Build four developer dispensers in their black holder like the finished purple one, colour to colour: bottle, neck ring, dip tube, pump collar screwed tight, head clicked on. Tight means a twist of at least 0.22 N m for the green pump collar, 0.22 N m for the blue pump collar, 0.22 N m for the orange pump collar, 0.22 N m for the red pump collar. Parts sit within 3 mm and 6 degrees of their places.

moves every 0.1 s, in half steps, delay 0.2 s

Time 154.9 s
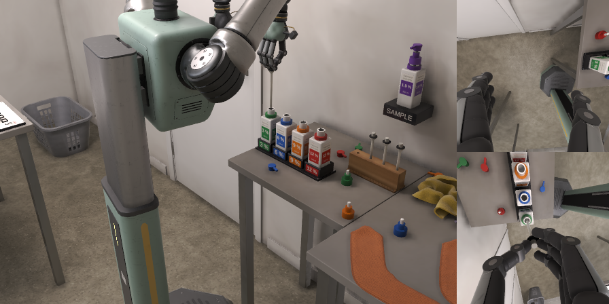C529 R533636649489599491423485438007t500489644i523508645m500514647r477508645e534550579 L490641712499600499547500412126t500576645i523426647m500426647r477426647e420546695

R499558496
R499574496
R499584496
R499584496
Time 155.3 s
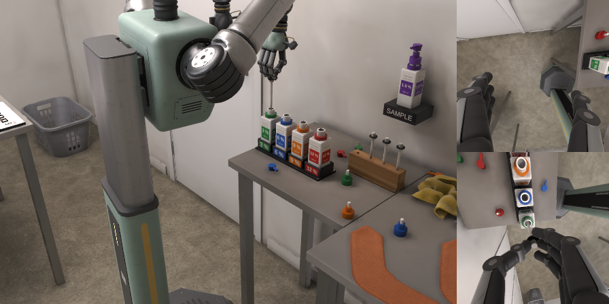C529 R534645648489599491423485438007t500489644i523508645m500514647r477508645e538555580 L490641711499600499547500412126t500576645i523426647m500426647r477426647e420546695

R499578496
R499560496
R499540496
R499524496
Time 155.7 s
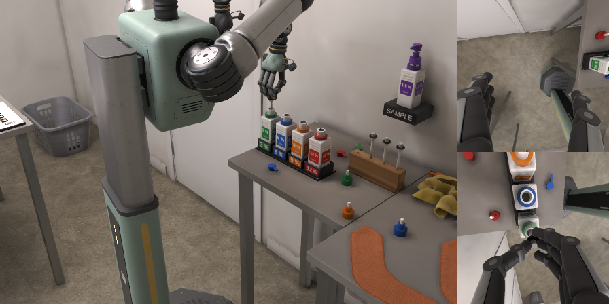C529 R534664648489599490423485438007t500489644i523508645m500514647r477508645e542566583 L490641712499600499547500412126t500576645i523426647m500426647r477426647e420546695

R498518494t500503499i500499500m500493497
R499508496t500501500i500499500m500498499
Rt500499500i500501500m500501500
Rr500501500
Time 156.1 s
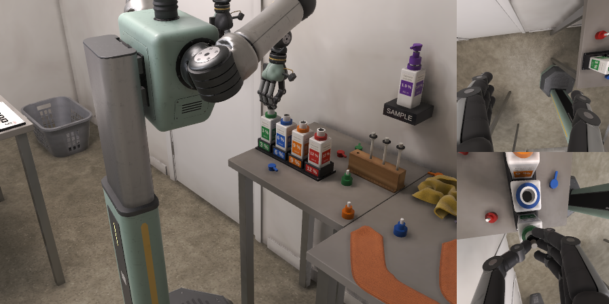C529 R534671648489599491423485438007t500489644i523507645m500514647r477508645e543571584 L490641712499600499547500412126t500576645i523426647m500426647r477426647e420546695

R499500496t500498500i500502500m500501500r500502500
Ri500502500
Rt500496500i500504500m500503500r500504500
Rt500491501i500509501m500506500r500509501
